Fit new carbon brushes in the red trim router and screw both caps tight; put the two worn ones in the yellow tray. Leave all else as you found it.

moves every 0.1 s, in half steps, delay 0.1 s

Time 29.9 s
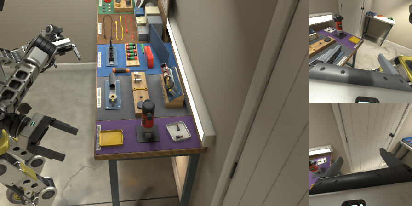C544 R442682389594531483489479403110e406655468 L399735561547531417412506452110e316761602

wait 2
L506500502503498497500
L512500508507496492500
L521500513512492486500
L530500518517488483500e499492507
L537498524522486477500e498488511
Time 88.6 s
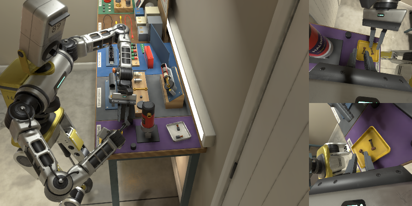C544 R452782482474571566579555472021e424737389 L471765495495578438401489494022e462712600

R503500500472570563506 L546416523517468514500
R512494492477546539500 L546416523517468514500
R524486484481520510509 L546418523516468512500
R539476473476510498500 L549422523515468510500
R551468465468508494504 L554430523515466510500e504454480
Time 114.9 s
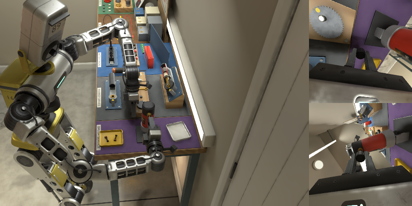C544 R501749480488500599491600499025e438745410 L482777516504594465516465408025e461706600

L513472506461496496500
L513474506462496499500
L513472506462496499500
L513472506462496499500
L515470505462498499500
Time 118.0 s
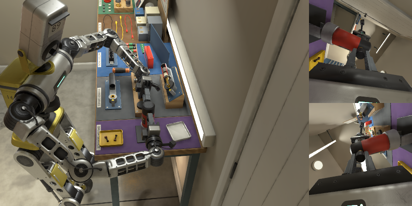C544 R500749486488500599491600499025e438746411 L498749507511501401520402502025e445729613

R500502503494500547500 L501502496505500454500e501506498
R500502503488500587500 L501502496510500414500
R500502503485500606500 L501502496513500393500
R500502503484500610500 L500502494514500388500
R500502503486500612500 L500502494514500388500
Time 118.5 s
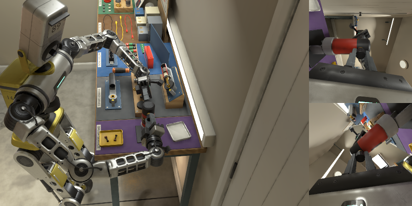C544 R500749486488500599442581493025e438744410 L498749507512500401468405496025e444731613

R500502503485500613500 L500502494514500388500e495518496
R500502503483500612500 L500502494514500388500
R500502503486500612500 L500502494514500388500
R500502503484500610500e508470491 L500502494514500388500
R500502503483500612500 L501502496516500390500
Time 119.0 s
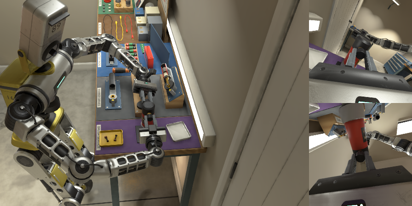C544 R500749486488499599401491488025e439739408 L498749507512500401403480488025e441737612

R500502503485500613500 L501502496516500390500
R499502502486500612500 L500502497514500388500
R500502500484500610500 L500502497514500388500
R500502500485498603500 L500502497515500397500e492524491
R501502496491500566500 L499502502509500434500
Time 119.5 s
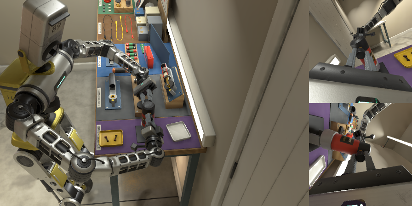C544 R500749486489500599457410495025e441733406 L498749507512499401433574492025e438745610

R501502493 L499502504504500474500
hold
hold
R501502493500500500513 L499502504502500501513
hold
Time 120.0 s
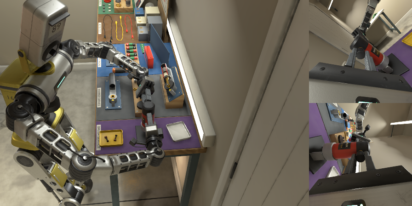C544 R500749486489500599485401498025e442731406 L498749507512499401458590494025e437747609

hold
hold
R500498500499500492500 L502500501499500507500
R500498500505500454500 L500500500493500542500
R502498501512500413500 L500500500489500580500
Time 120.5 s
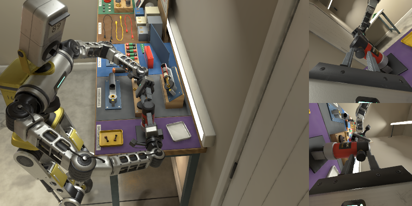C544 R500750485489500599483401498038e441731406 L498749508512500401455589495038e437746610

R500502503513498393500 L501500498488500600500
R499502502513500390500 L501498498488500603500
R500500500516500390500 L500500500485500603500e512470508
R500500500516500390500 L498500499485500603500
R500500503513500390500 L500500500488500603500
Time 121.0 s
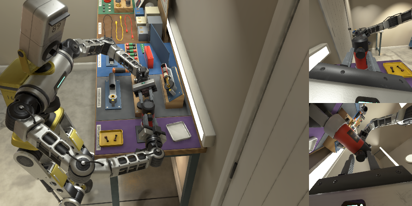C544 R500750485489500599411455490038e440737407 L498749507512500401403523489038e440740612

R499500502513500390500 L500500500488500603500
R499500502516500390500 L500500500487500605500
R500500500516500390500 L501500498485500603500
R502500501513500390500 L501500498486500602500
R500500500513500390500 L500500500488500603500
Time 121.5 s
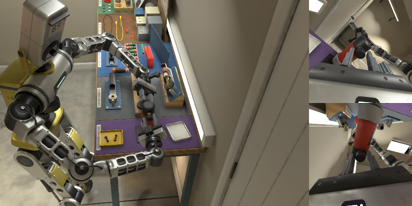C544 R500750485488500599417555491038e439742409 L498749507512500401427432492038e442734612

R499500502516500390500 L500500500487500605500
R499500502516500390500 L500500500487500605500
R500500503514500391500 L500500500488500603500e510476501
R502498501512500397500 L500500500487500595500
R500500500508500436500 L498500499492500559500
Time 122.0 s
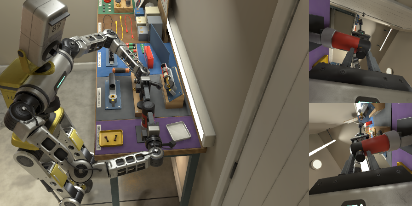C544 R500750486488500599504600501038e437747412 L498749507512500401515401501038e445729613

R500500500504500477500 L500500500497500521500
hold
R500500500500500500462 L500500500500500500462
hold
hold
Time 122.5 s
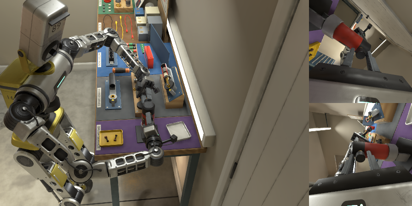C544 R500750486488500599533594504033e437748413 L498749507512500401541409505025e445728613

hold
R500500500499500507500 L498500499501500493500
R500500500495500546500 L498500499505500454500
R500500500488500587500 L498500499512500413500
R500500500485500606500 L498500499513500393500
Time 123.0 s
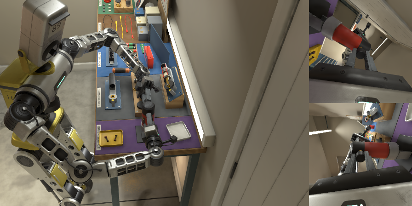C544 R500749486488500599519598502025e437748412 L498749507512500401528404503025e445729613

R500500500486500609500 L498500499513500390500
R500500500486500612500 L498500499514500388500e494518498
R500500500486500612500 L498500499514500388500
R500500500484500610500 L498500499514500391500
R500500500484500610500 L498500499514500391500
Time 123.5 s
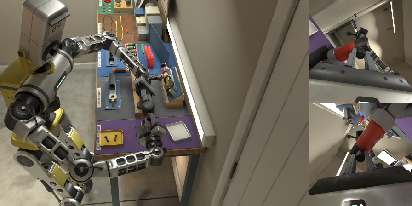C544 R500749486488500599427568492025e438743409 L498749507512500401433426492025e443734613

R500500500484500610500e506474490 L500500497514500388500e493520496
R500500500484500610500 L500500497514500388500
R500500500486500609500 L500500497516500390500
R500500500486500609500 L500502497514500391500
R500500500486500612500 L500502497514500391500
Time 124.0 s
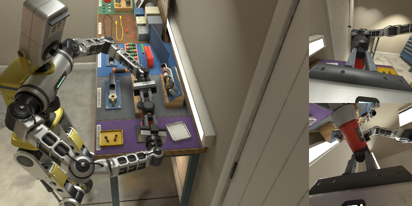C544 R500749486489500599405471489025e440738407 L498749507512500401403521488025e440740611

R500500500486500612500 L500500497516500390500e491524492
R500500500484500610500 L500500497514500388500
R500500500486500602500 L500500497513500395500e486538485
R500500500492500564500 L501500498508500436500
L501500498504500477500
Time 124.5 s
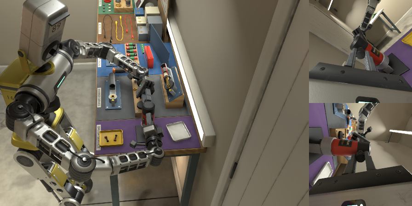C544 R500749486489500599475403497025e441732406 L498749507512500401467594496025e437748609

R500500500499500504500
hold
hold
R500500500500500500513 L500500500499500502513
hold
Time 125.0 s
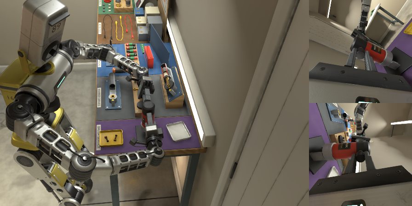C544 R500749486489500599486401498025e442732406 L498749507511500401477597497025e437750608

hold
hold
R500500500501500490500 L500502500501500508500
R500500500506500453500 L500500500495500546500
R500500500510500414500 L500500500490500586500
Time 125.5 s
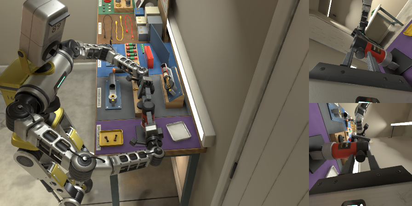C544 R500749486489500599479402498038e442732406 L498749507511500401470595496038e437750608

R500502500515500394500 L500500500485500606500
R500500500514500388500 L500500500487500610500
R500500500513500390500 L500500500487500610500
R500500500513500390500 L500500500484500610500
R500502500516500390500 L500500500484500610500
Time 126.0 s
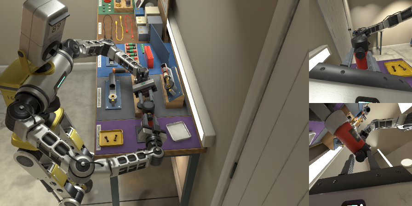C544 R500749486489500599407465489038e440737407 L498749507511500401404527489038e439743611

R500500500516500390500e498514506 L500500500487500610500
R500500500513500390500 L500500500487500610500
R500500500513500390500 L500500500487500610500e512470505
R500500500514500388500 L500500500487500610500
R500500500514500388500 L502500501486500609500
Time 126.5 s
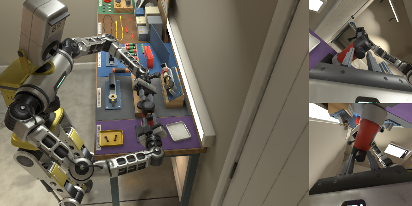C544 R500750486488500599423563491038e439742409 L498749507511500401429430492038e442736612

R500500500514500388500 L500500500484500610500
R500500500516500390500 L500500500486500612500
R500500500514500391500 L500500500487500610500
R500500500512500397500 L500500500486500602500
R499500502508500436500 L500500500492500564500
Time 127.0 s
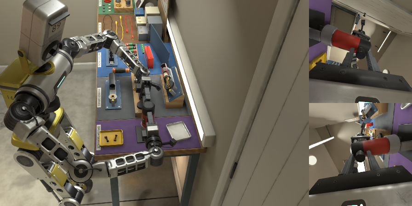C544 R500750486489500599515599502038e437747411 L498749507511500401523403503038e444731613

R500500500504500477500
L500500500500500503500
R500500500500500500462 L498500499500500500462
hold
hold
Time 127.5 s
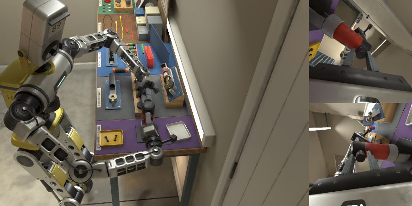C544 R500750486488500599534594504025e437748412 L498749507512500401541409505025e445730613

hold
R500500500498500509500 L500500500502500491500
R500500500494500547500 L500500500506500453500e500502500
R500500500490500586500 L500500500510500414500
R500500500485500606500 L500500500515500394500
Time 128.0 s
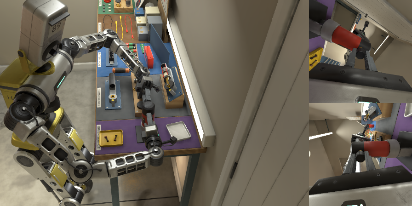C544 R500749486489500599510599502025e437748412 L498749507511500401519402502025e445730613

R500500500484500610500 L500500500513500390500
R500500500484500610500 L500500500513500390500
R500500500486500609500 L500500500516500390500
R500500500486500609500 L500500500514500388500e493520496
R500500500486500612500 L500500500513500390500
